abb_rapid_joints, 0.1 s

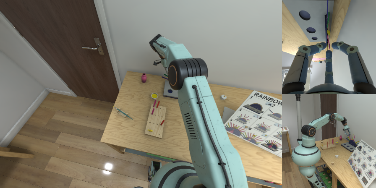R joints -22 63 45 -36 80 62, 656 115 169, 8 -56 -82, 86 -38 34, 16, tips 0 -16 147, 14 9 147, -14 8 146. Torso joints 317. Base. Head 12 57. Camera 37 225 756, 53 11 -84, 21 -98 0
MoveAbsJ [-21.8,63.5,44.8,-35.8,79.5,61.6], vmax, fine, tool0;
g_MoveTo 16.3;
Set_thumb [0.0,-16.2,146.7];
Set_index [14.2,8.6,146.6];
Set_middle [-13.5,7.7,146.3];
Set_torso [317.0];
Set_base [0.0,0.0,0.0];
Set_head [12.1,57.0];

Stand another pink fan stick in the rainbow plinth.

MoveAbsJ [-22.7,62.6,44.5,-35.5,81.1,61.9], vmax, fine, tool0;
g_MoveTo 16.1;
Set_thumb [0.0,-16.6,146.2];
Set_index [13.7,8.2,146.7];
Set_middle [-14.2,8.2,146.4];
Set_base [0.0,0.1,0.0];
Set_head [12.0,56.9];
